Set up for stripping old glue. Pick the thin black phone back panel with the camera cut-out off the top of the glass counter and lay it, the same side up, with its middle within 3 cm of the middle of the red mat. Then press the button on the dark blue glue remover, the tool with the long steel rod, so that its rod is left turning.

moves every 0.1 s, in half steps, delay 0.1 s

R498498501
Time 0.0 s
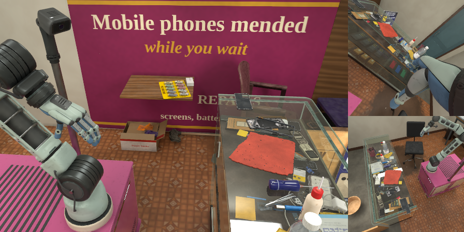C532 R445600383500600500600500491080t513490603i518589604m503590605r489590602l476588586e344593445

hold
Ri501500500r500491501l500498501
Rm501500500r500464495l502480506
Ri502500500m502500500r502446473l505455497
Rr502456456l506448473
Rl504466460
hold
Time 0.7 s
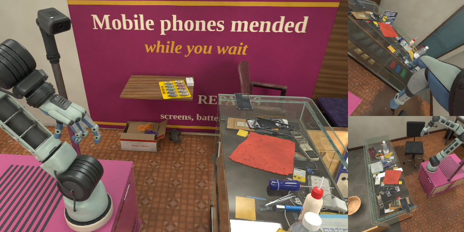C532 R445600383500600501600500491080t513490603i520589604m505590605r491537578l480544583e344593445

Rl500500487
R501500502r500500498l501500498
R510502513r500500498l500500498
R522506530
R539512548r500500498
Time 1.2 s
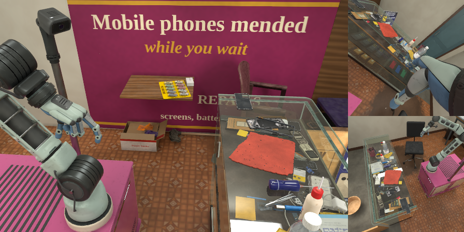C532 R446601384500600501600500491080t513489603i520589604m505590605r491533558l482532552e344593445

R556516567
R565520576
R566520580r500500499
R567520582
R566520580
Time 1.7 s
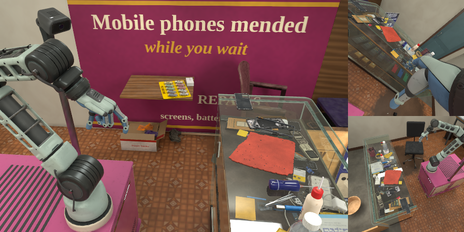C532 R461606402500600500600500491080t513489603i520589604m505590605r491533557l482532550e347592449

R569522581
R568520579
R565520578499500498500
R569522581
R566520580
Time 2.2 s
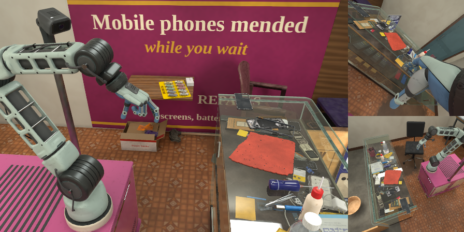C532 R480612424500600500600500491080t513489603i520589604m505590605r491533556l482532550e355587452

R566520580
R566520580
R568522579
R568520579
R569520581
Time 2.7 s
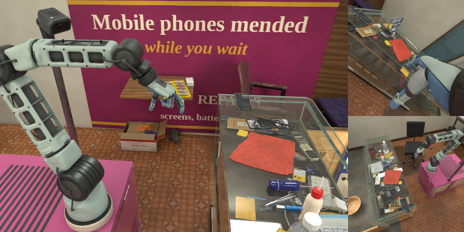C532 R499618446500600500600500491080t513489603i520589604m505590605r491533556l482532550e368581454

R567522582
R568522579
R565520578
R566522580499498498500
R565522578
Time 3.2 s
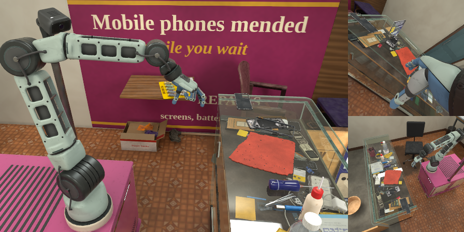C532 R518624469500600500600500491080t513489603i520589604m505590605r491533556l482532550e387574454

R568524579
R566526576
R559524568500500500500
R556522567
R552516562
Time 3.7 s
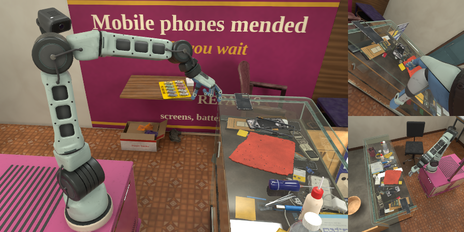C532 R536631489500600499600500492080t513489603i520589604m505590605r491533556l482532550e414570446

R551516561501500497500
R553520564501500497500
R558526573
R565530576
R566530580
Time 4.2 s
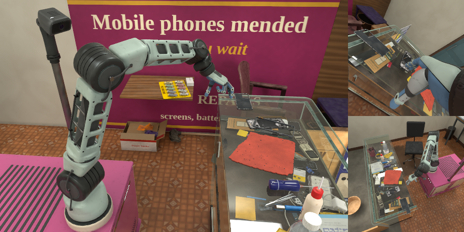C532 R549636505500600500600499492080t513489603i520589604m505590605r491533556l482532550e453576431

R565530578
R565530578
R565530578
R565528576
R564530575
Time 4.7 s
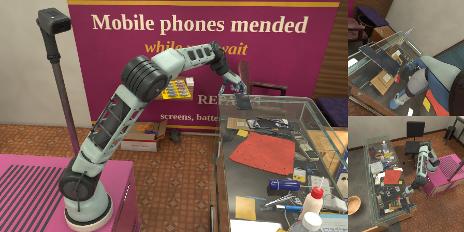C532 R569646529500600499600500492080t513489603i520589604m505590605r491533556l482532550e482591444

R559528570
R550522559
R534514542
R519506522
R506500508
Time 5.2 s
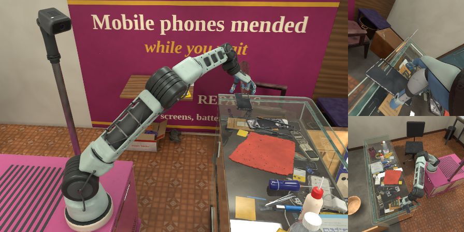C532 R584654546500600499600500492080t513489603i520589604m505590605r491533556l482532550e496606461

hold
hold
hold
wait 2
R497494497
hold
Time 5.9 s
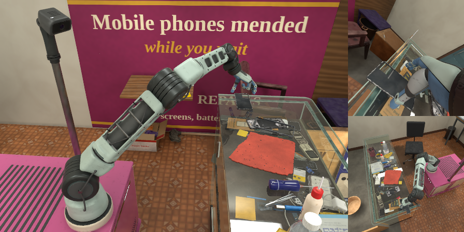C532 R585654548501600499600499492080t513489603i520589604m505590605r491533556l482532550e497607463

hold
R498502501
R502518504
R507532506e516516502
R507536506
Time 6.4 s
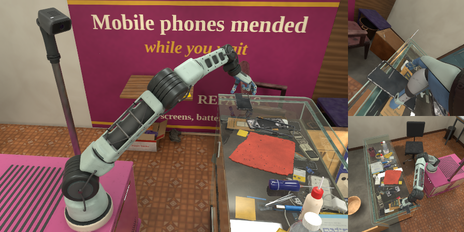C532 R586657548501600499600499492080t513489603i520589604m505590605r491533556l482532550e497608463

R504530505
R500524504
R500522500
hold
R497502499
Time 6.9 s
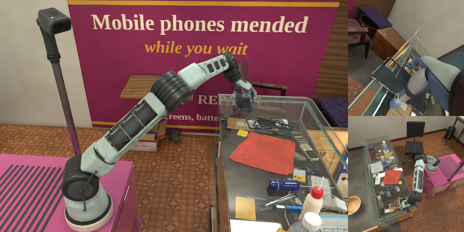C532 R587665549501600499600499492080t513489603i520589604m505590605r491533556l482532550e499611463

hold
hold
Rt500504501i500494501m500495500
Rt500511501i500492501m500489500
Rt500510501
Ri500495500m500494500
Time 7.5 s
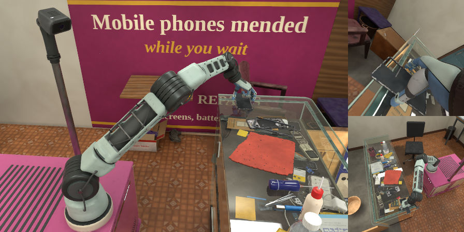C532 R587665549501600499600499492076t513495604i520582605m505585605r491533556l482532550e499611463

Ri500498500
Rt500508501i500496500m500496500r500500498l501501498
R498500501t500508501r500500497
R499498513t500509501i500496501m500496501l501500498
R501498526r500500497l500500498
R501498532t501504500i500497500l500500498
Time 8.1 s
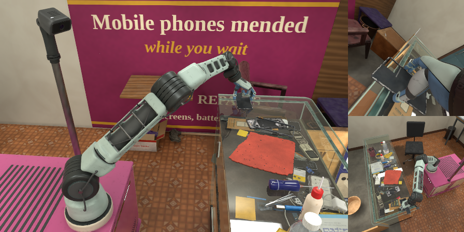C532 R587665551501600500600499492066t512501605i520579605m505579605r491533554l482533548e500611464

R500500535r500501498
R501500532i500498500
R500498529i500500501
R498492516t501498501i500503501m500502500r500501501l500500501
R499488507t501492500i500507500m500507500r500500502
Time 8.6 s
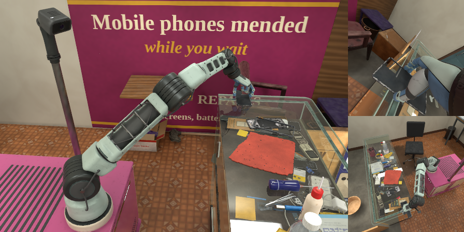C532 R588664559501600499600499492062t512503604i520578606m505578605r492534551l482533546e500616472

R500488500502502499500t500487499i500508499m500511500l500500502
Ri500509498m500509500r500500502l500500502
R497496499500500500500r500500502
Rl500500501
hold
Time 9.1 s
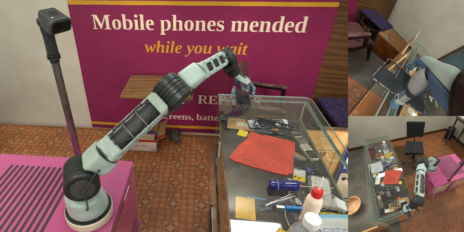C532 R588663560501600500600499491080t512490603i520588605m505589606r492534554l482533549e500616473

Rr500500501l501500501
R499498507
R502498523
R503498536e507530536
R503500536e507532536
R502508525
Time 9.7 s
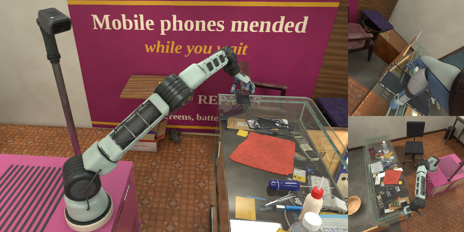C532 R588663564501600500600499491080t512490603i520589604m505589606r492534555l482533550e501620478

R499514512
R499514503
hold
R497498499
hold
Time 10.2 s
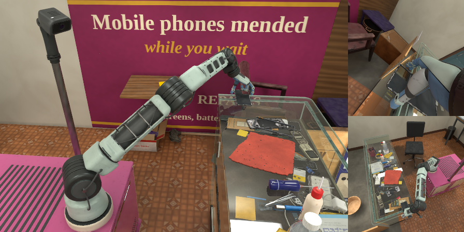C532 R589666568501600500600499491080t512490603i520589604m505589606r492534555l482533550e502624482

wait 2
Rt500505501i500496501m500498500
Rt500515501i500487501m500490500
Rt500515501i500486501m500489500
Rt500508500i500489500m500489500
Rt501502501i500500501m500502500
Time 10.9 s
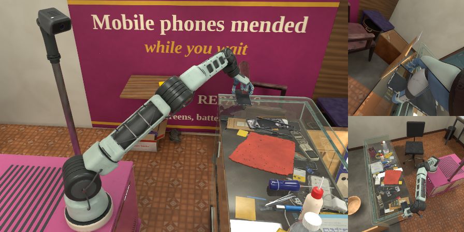C532 R589666568501600500600499491069t512499604i520580605m505581606r492534555l482533550e502623482

Rt501507501i500498501m500501500r500500499l500500499
Rt500514501i499496501m500499500r500500497l500500498
Ri499493501m500496500
Ri499492501m500494500l501500498
R499484498i500491501r500500498l501500498
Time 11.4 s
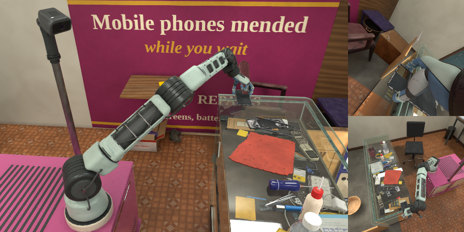C532 R589666568501600500600499491069t512501605i520582605m505582606r492534553l482533548e502623482

R498468496r500500498
R498460490r500500498l500500498
R497462479
R498466461t501512501r500500498l500500498
R497468449
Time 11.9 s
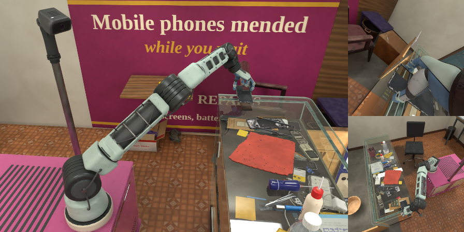C532 R589659565501600500600499491068t512500605i520581606m505582606r492534551l482533546e500621481

R498472451
R496480462i499493501r500501498l500501499
R497490479
hold
hold
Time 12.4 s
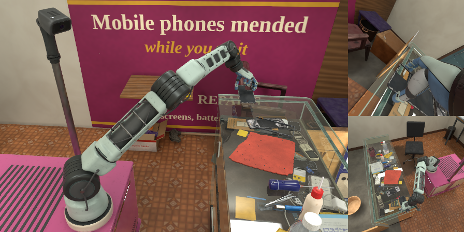C532 R589654555501600500600499491068t512500605i520581606m505581606r492534548l482534544e499613471

hold
Rr499501499l500501499
hold
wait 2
R498492470e501488469
R497488438e497470438
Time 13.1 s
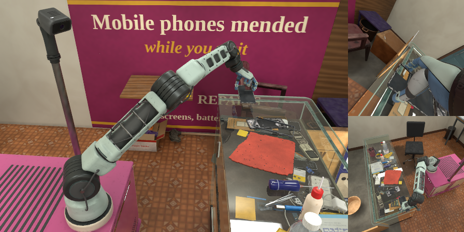C532 R589654555501600500600499491068t512500605i520581606m505581606r491535547l482535543e499613471

R497484409e488456418
R496486401e480452415
R498490396502500499500e476454412
R499494393
R499496393503500501500
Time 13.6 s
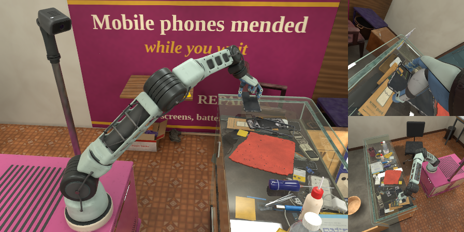C532 R589651530501600501600499492068t512500605i520581606m505581606r491535547l482535543e495603451

R497496394503500501500
R497496399503500501500e468472427
R498496396504500500500e468476427
R498498396e464478433
R497496399502500499500e464480439
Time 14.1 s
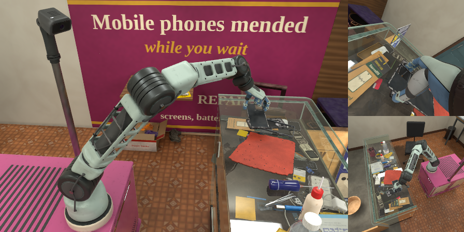C532 R589651501501600504600499492068t512500605i520581606m505581606r491535547l482535543e486593429

R498500398e465482441
R497504400502500499500e468486447
R497514409
R497524420
R500532430
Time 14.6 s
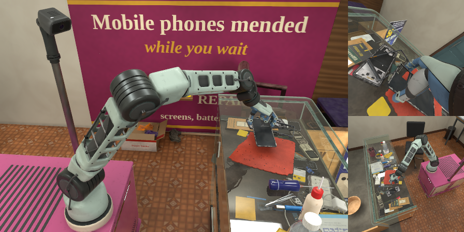C532 R588653474502600506600499492068t512500605i520581606m505581606r491535547l482535543e476589414

R499534439
R498528461
R497520484e504506485
R498518496e507508490
R499516498e505504498
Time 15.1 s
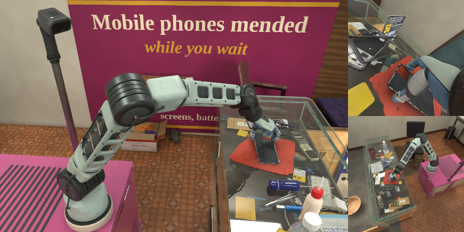C532 R588662463502600506600499492068t512500605i520581606m505581606r491535547l482535543e474589408

R498508501
R498502501
hold
hold
R498500501501500502500t501506500i500496500m500498500
Rt500501500i500501500m500500501
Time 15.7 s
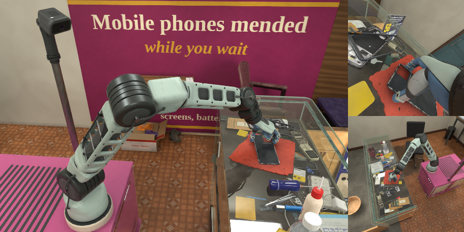C532 R589663463502600505600498491068t512500605i520581606m505581605r491535547l482535543e474589408

Rt500499500i500502500m500502500
Rt500498500i500503500m500503500
Rt500497500i500503500m500505500
Rt500494499i500504500m500508500r500500501l500500501
Ri500503500m500509500r501498503l500500503
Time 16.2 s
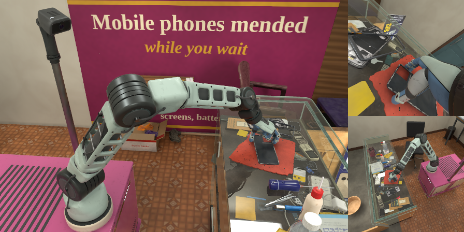C532 R588663463502600506600499491074t513497604i520584605m505582605r491535547l482535543e474589408

Ri500502500m500509500r500499505l500499503
Rt500498500m500507499l501498505
R498500501r500500502
Rr500500502l500500502
Rl500500501
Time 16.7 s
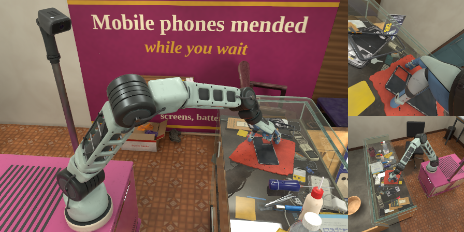C532 R588664463501600506600499491080t512491604i520587605m505592605r491534552l482533548e474589408

Rm500501500r500500502l500500501
Rm500499500r500500502l501499502
Rl500500501
Rm500498501l500500501
Rr500500501
R498488501m500497501
R498470501
R497454488t500508501i500491501m500491500
R496454467t500511501i500487501m500488500
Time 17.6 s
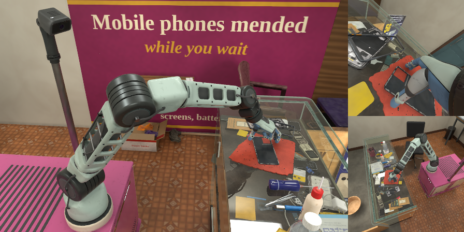C532 R588661463501600506600499492080t512491604i520588605m505590606r492534555l482533550e474589408

R495458443t500513500i500488500m500489500
R493460424t500510500i500491500m500489500e470494461
R493466411t500503500i500500499m500498500e469498455
R493470409t501517499i499491500m500490499r500500498l500500498e470500457
R492476414498500501500t500502500i500501500m500499500r500499500l501500500e474502461
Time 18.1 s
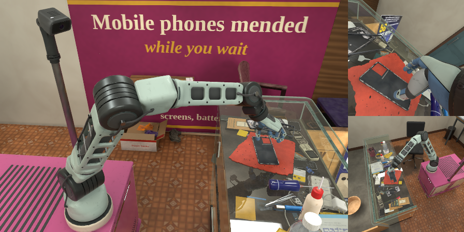C532 R588650446501600506600499491055t513506605i520572606m505574606r492534555l482533550e466587400

R494482407496500502500t501514499i500494500m500493499r500500499l501500499e476504460
R494490407496500502500t500494500i501502500m500501500r500500501l500500501e478506461
R493494405496500500500m500499500e478508461
R492498412496500500500i500502500m500501500e481508462
R493498416496500500500e485510465
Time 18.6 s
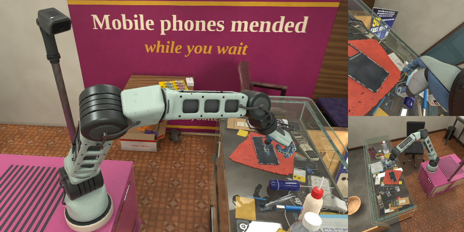C532 R586647420501600503600500492046t513511605i520570606m505570605r492534555l482533550e459588389

R493498431496500502500e490510472
R494498448496500502500e493508479
R496498471
R497498488
hold
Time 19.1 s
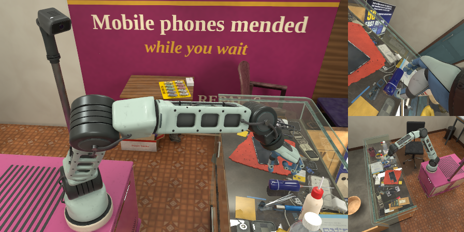C532 R585647403500600500600500492050t513508605i520571606m505570605r492534555l482533550e456590382

hold
hold
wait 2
R498496505
hold
hold
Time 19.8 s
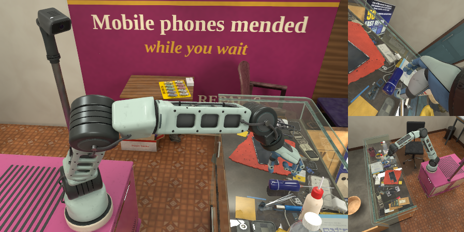C532 R585647403500600500600500492050t513508605i520571606m505570605r492534555l482533550e456590382

hold
Rt504502500i500503500m500501500
Rt525516499i501516498m500510502r500500504
Rt543536488i502531490m500530499r499508529l500500512
Rt542553473i502540482m499542492r496543545l493519534
Rt517561462i501531482m498541485r494580527l485554531
Rt491550467m498530482r495580498l484565512
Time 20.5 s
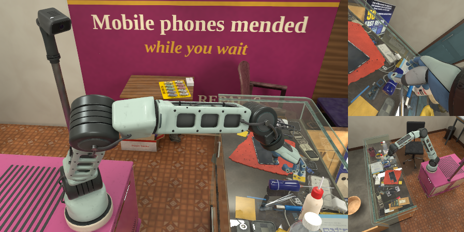C532 R585647403500600500600500492050t546529601i521592601m505590607r491534573l482532557e456590382

Rt484530479i500506494r497550481l489552489
Rt489511493i499499501m500505495l496523487
Rt498496503i495484513m500483511r500497502l500506494
Rt496483510i492456522m500442516r501462518l502484510
Rt488471511i494434517m501417489r504425504l510448509
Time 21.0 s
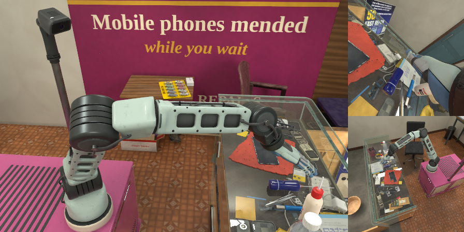C532 R585647403500600500600500492019t548586563i521613589m503623591r486619584l466601574e456590382

Rt477463504i497441507m502431466r506425471l514435484
Rt476467496i500464498m502465462r505452455l512451467
Ri501485497l507481468
Rt490488496i501494498l503498485
Rm500500496l501500495
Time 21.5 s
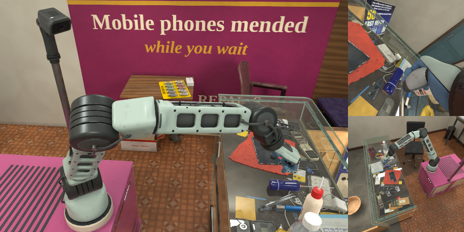C532 R585647403500600500600500492000t523542570i514543606m505537567r491534559l480533556e456590382

R503504501500502500500t498498499i500499500
R513516499500504500500i500498500l500500499
R516524497t499499500i500499500m500500499l500500499
R513524499499502498500i500499500
R508522499i500501500
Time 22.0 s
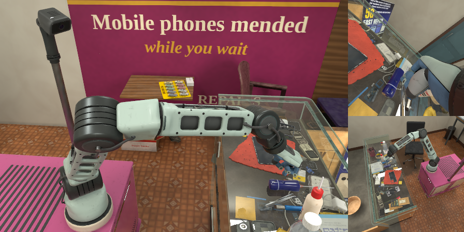C532 R588650403500600500599500490000t518538568i515539604m505537563r491534556l481533551e459592382

R503520501500502500500
R499522503
R499520503
R498514501i500501501
R498506501
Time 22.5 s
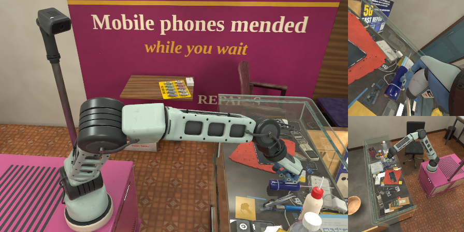C532 R589657402500600500599500489000t518537568i515538604m505537563r491534556l481533550e461592382

Ri499502501
R496500502e499504494
R496498502
R498496501i499503501
R498492501
